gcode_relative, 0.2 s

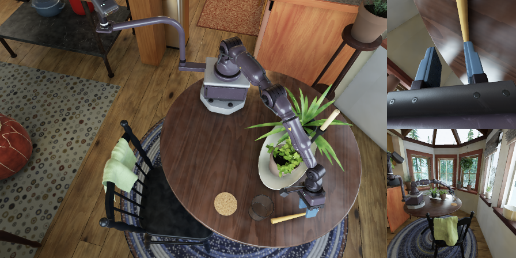R 578 323 810, 46 12 -88, -85 -23 -48, 36. Camera 859 -102 1804, -52 -3 -86, -8 100 1

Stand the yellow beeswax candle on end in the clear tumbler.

G91 G1 X-5.9 Y-3.5 Z-9.2
